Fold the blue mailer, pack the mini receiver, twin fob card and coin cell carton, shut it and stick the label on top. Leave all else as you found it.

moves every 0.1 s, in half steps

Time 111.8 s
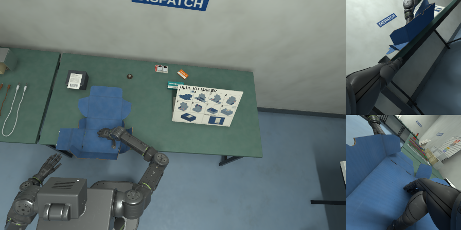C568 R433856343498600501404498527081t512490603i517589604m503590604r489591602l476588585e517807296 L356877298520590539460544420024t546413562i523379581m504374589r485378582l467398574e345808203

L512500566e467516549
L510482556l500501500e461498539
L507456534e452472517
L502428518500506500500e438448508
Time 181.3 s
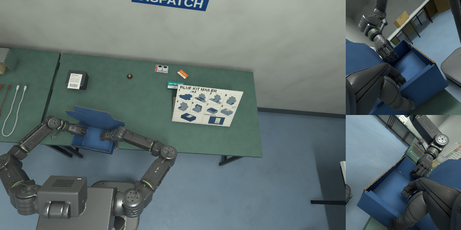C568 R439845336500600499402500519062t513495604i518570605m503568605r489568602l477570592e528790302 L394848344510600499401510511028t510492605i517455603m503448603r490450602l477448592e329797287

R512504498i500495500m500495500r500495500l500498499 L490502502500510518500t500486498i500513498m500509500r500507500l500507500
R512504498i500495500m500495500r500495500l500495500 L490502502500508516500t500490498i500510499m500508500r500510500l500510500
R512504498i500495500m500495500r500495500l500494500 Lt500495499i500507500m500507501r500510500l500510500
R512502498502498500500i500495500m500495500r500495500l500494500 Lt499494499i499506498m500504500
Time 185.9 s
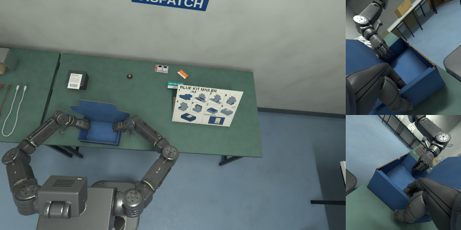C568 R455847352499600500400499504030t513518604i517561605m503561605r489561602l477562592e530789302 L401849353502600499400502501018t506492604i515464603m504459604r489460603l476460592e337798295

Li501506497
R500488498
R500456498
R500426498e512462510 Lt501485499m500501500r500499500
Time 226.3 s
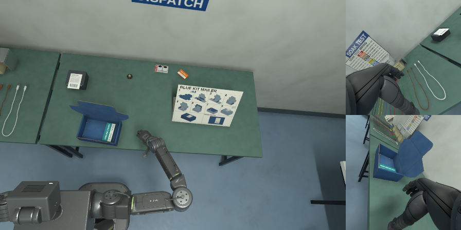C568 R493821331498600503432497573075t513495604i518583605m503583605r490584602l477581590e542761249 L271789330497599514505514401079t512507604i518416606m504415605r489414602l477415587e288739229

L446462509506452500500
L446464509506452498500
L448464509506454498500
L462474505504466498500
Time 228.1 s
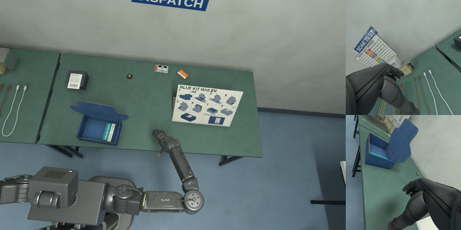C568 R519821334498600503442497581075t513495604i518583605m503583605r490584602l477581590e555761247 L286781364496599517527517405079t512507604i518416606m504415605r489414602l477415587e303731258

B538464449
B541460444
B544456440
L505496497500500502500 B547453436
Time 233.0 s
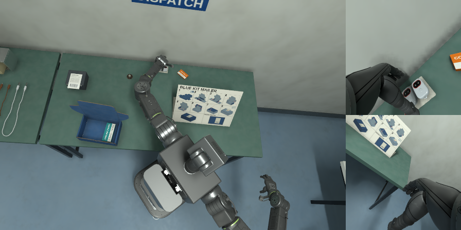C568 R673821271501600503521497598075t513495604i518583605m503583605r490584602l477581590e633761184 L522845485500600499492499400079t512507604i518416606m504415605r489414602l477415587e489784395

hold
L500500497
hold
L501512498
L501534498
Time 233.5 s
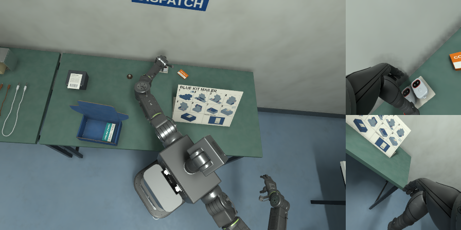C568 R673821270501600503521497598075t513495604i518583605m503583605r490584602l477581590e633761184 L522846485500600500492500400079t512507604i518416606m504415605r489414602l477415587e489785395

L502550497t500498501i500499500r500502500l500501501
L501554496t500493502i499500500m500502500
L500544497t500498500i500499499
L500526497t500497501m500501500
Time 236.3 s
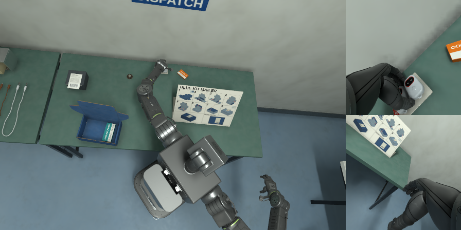C568 R673821270501600503521497598075t513495604i518583605m503583605r490584602l477581590e633761184 L523856484500600500492500400035t513489604i517439605m503442605r489440602l477444592e493791394

Lt500486499i500507499m500506499l500502500
Li500508499
Lt500486498l500502500
Lr500502499
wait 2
L498484499
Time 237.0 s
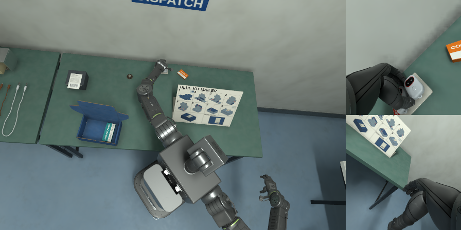C568 R673821270501600503521497598075t513495604i518583605m503583605r490584602l477581590e633761184 L523856484500600500492500400034t513488605i517440605m503443606r489441602l477446592e493791394

L500464497
L497428493504508498500
L497396488507518497500
L499372484508526496500t500485498
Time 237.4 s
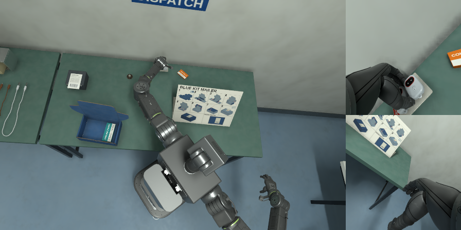C568 R673821271501600503521497598075t513495604i518583605m503583605r490584602l477581590e633761184 L522844484501600502487503401034t513488605i517440605m503443606r489441602l477446592e488784394

L508362481507532497500t500483497i500508498m501506498e478298514
L514358481505534496500t500481497i500509498e503288507
L511358478507532497500i500510498m500507498e506320492
L505358476508528496500t501479496i500511498m500508498l500502500e490370473
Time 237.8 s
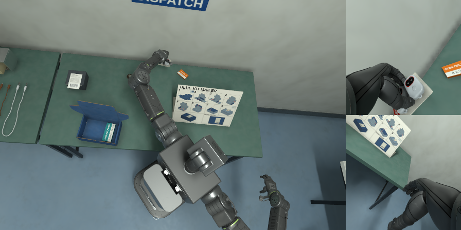C568 R673821270501600503521497598075t513495604i518583605m503583605r490584602l477581590e633761184 L525822481503600506468507405034t513488605i517440605m503443606r489441602l477446592e485753395

L504358471508528496500e474406461
L512362462506530495500e467428457
L523368455506530495500
L536376447508532496500
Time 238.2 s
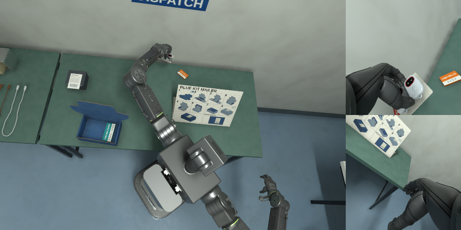C568 R673821270501600503521497598075t513495604i518583605m503583605r490584602l477581590e633761184 L527801476506599510454512412033t513488605i517441606m504443606r489441602l477448592e481739389

L548382441508532496500
L555388434508532496500
L555396434507530497500
L541424450504522498500
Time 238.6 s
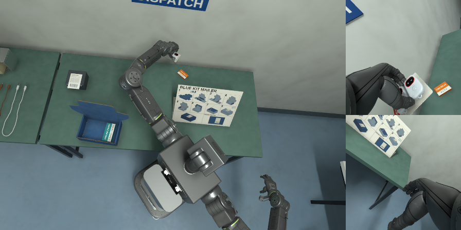C568 R673821270501600503521497598075t513495604i518583605m503583605r490584602l477581590e633761184 L536783466510599514440517422033t513488605i517441606m504443606r489441602l477448592e476732382

hold
hold
Lt500485498i500508498m500507498
hold
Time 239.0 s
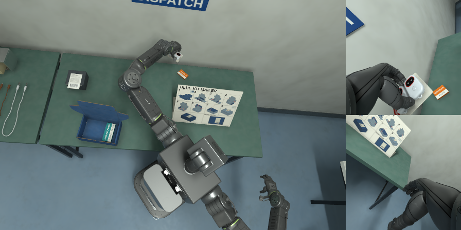C568 R673821271501600503521497598075t513495604i518583605m503583605r490584602l477581590e633761184 L538780464511599513437517424034t513488605i517441606m504443606r489441602l477448592e475731381

hold
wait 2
L500496497
hold
hold
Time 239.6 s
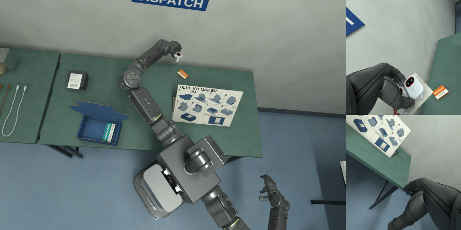C568 R673821270501600503521497598075t513495604i518583605m503583605r490584602l477581590e633761184 L538780464511599513437517424034t513489605i517441605m503444606r489441602l477448592e475731381

hold
hold
B495502505
B487506514
L492498497501500498500 B478511525
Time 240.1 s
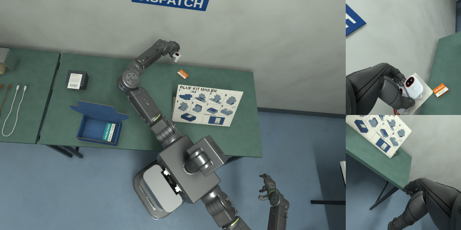C568 R671822272500600503520497598075t513495604i518583605m503583605r490584602l477581590e632761185 L533780463510599513439517423034t513489605i517441605m503444606r489441602l477448592e471731379

B470515534
B461518543
B454520550
B448523557
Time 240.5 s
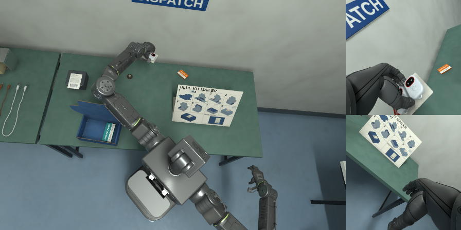C568 R653821285500600503507497600075t513495604i518583605m503583605r490584602l477581590e625761193 L492780457509598515449517416034t513489605i517441605m503444606r489441602l477448592e441731365

B443525562
B439526566
B437526569
B437527570
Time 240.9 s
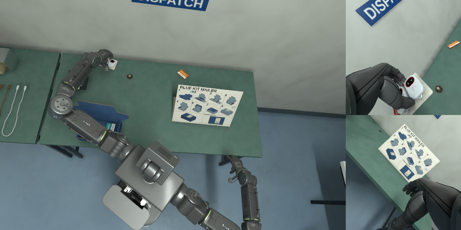C568 R626821298500600503490497599075t513495604i518583605m503583605r490584602l477581590e613761204 L438780441506598516464517408034t513489605i517441605m503444606r489441602l477448592e399731337

B438527568
B440526565
B444524562
B449522556
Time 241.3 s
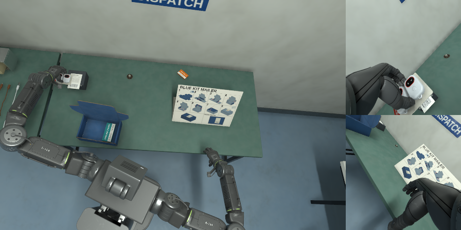C568 R592821307499600503471497595075t513495604i518583605m503583605r490584602l477581590e598761213 L379780409503598517483518403034t513489605i517441605m503444606r489441602l477448592e362731301

B455520549
B462517542
B470514533
B479510523
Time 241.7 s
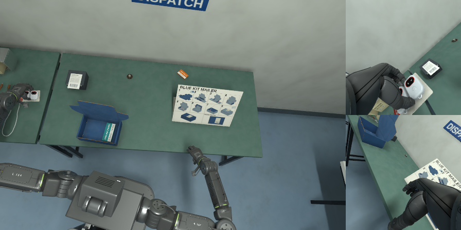C568 R567821309499600503457497590075t513495604i518583605m503583605r490584602l477581590e588761217 L342780380501598518497518402034t513489605i517441605m503444606r489441602l477448592e343731274

B489505512
hold
hold
hold
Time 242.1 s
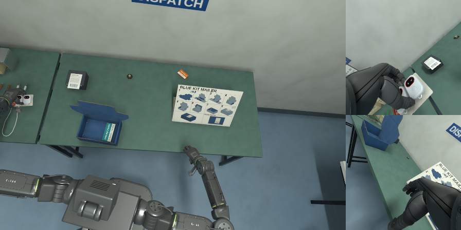C568 R562821310499600503455497589075t513495604i518583605m503583605r490584602l477581590e586761217 L335780373500598518500518402034t513489605i517441605m503444606r489441602l477448592e340731269

hold
hold
hold
hold
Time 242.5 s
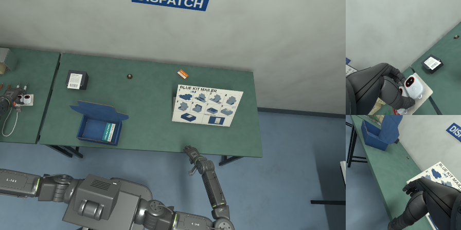C568 R562821310499600503454497589075t513495604i518583605m503583605r490584602l477581590e586761217 L335780373500598518500518402034t513489605i517441605m503444606r489441602l477448592e340731269

hold
L523512484499516502500
L541524466499530502500
L558536452497542503500
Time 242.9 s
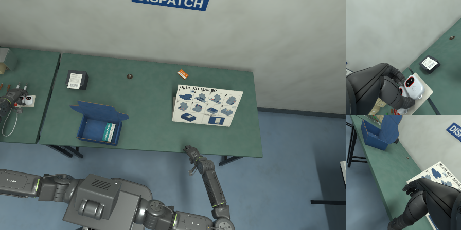C568 R562821310499600503455497589075t513495604i518583605m503583605r490584602l477581590e586761217 L338782372500599517493517402034t513489605i517441605m503444606r489441602l477448592e339733268

L563540448497548503500t500482497i500509498
L567542449495550503500t501480496m500507497
L568542451495550503500t501478496i500510497m500508497
L567542449495550503500
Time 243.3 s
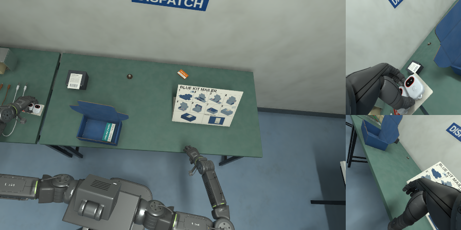C568 R562821310499600503455497589075t513495604i518583605m503583605r490584602l477581590e586761217 L348788364502599515467515407033t513488605i517441605m503444606r489441602l477448592e337738263

L567542449497550503500
L567542449497550503500
L570542451497550503500
L570542452495550503500
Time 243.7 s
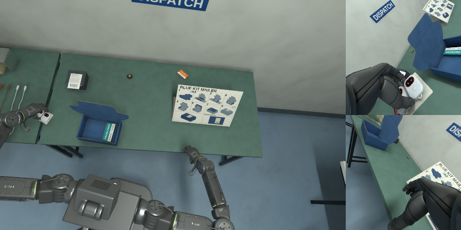C568 R562821310499600503455497589075t513495604i518583605m503583605r490584602l477581590e586761217 L359795356503599512443512419033t513488605i517441605m503444606r489441602l477448592e335742260

L572542458495550503500
L573544464495550503500
L575546470495550503500
L576546476495548503500
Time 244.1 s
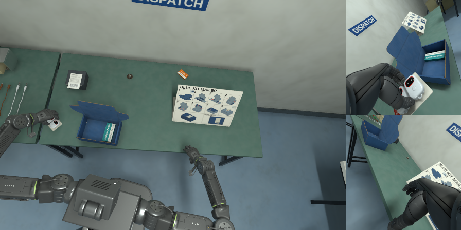C568 R562821310499600503455497589075t513495604i518583605m503583605r490584602l477581590e586761217 L369802351504600509425509435033t513488605i517441605m503444606r489441602l477448592e334746263

L577546480495548503500
L579546487497548503500t500482497i500509499m500507498
L580546491497550503500t500485498i500507499m500506498
L580544497497550505500
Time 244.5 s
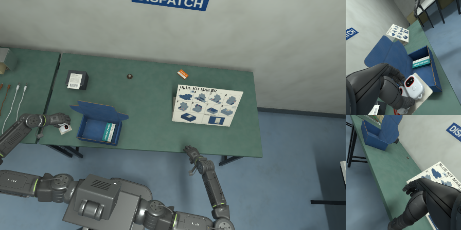C568 R562821310499600503455497589075t513495604i518583605m503583605r490584602l477581590e586761217 L383810348504600505408505460034t513488605i517441606m503443606r489441602l477448592e334752271

L581544501497548505500i500508498
L580544506497548505500
L581544508497548503500
L581544508495548503500t500483497
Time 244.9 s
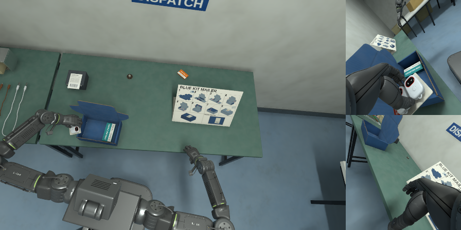C568 R562821310499600503455497589075t513495604i518583605m503583605r490584602l477581590e586761217 L396818348502600502401502487034t513489605i517441606m503443606r489441602l477448592e336762284

L581544508497546503500t501481497i500509498m500507498
L580544506497538503500t501479496i500510497m500507497
L576548507499528502500m500508497
L557558512501516502500t501479496
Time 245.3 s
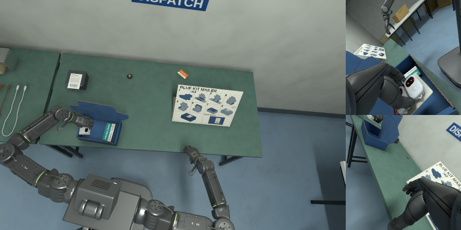C568 R562821310499600503455497589075t513495604i518583605m503583605r490584602l477581590e586761217 L409826350500600500400500510033t513488605i517441605m503444606r489441602l477448592e342773297

L533574516
L514588513
L504596507
L500600500
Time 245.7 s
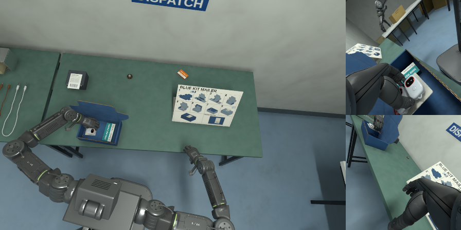C568 R562821310499600503455497589075t513495604i518583605m503583605r490584602l477581590e586761217 L414839352500600500401500513033t513488605i517441605m503444606r489441602l477448592e346780301

L499596498
L499580498
L499558498i500510498m501507498l500499500
L498534499500500500500t500487499i500502500m500499499r500495501l499492501
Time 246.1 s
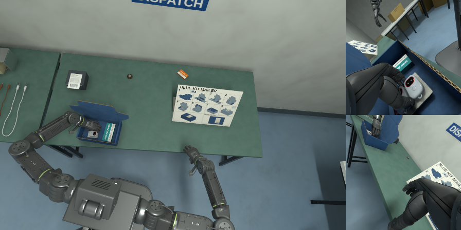C568 R562821310499600503455497589075t513495604i518583605m503583605r490584602l477581590e586761217 L414852353500600500401500513033t513488605i517441605m503444606r489441602l477448592e349786302

L498514499t499503501i500488502m500489501r500486501l497481501
L496504499t499515500i500479500m500477499r500478500l499475498
Lt500518499i500478498m500480499l500479496
L496498499t500518498i500486498m500483498r500488499l501487496
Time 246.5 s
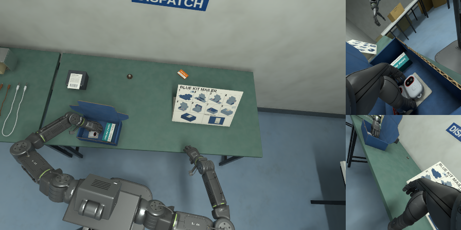C568 R562821310499600503455497589075t513495604i518583605m503583605r490584602l477581590e586761217 L413855353500600500401500513063t513499605i517422606m503424606r489422603l475423591e349787302

Lt500507499i500495499m500493499l501494498
L496498499t500501500l501497499
hold
hold
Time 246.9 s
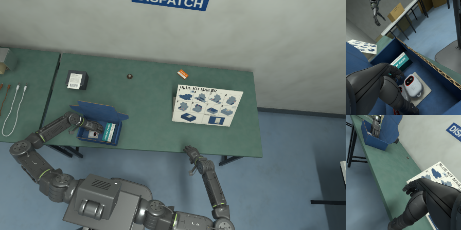C568 R562821310499600503455497589075t513495604i518583605m503583605r490584602l477581590e586761217 L413855353500600500401500513075t513505604i518417605m503417605r489417602l477417588e349786302

L497498497t500499500
L495498497
hold
L496498499
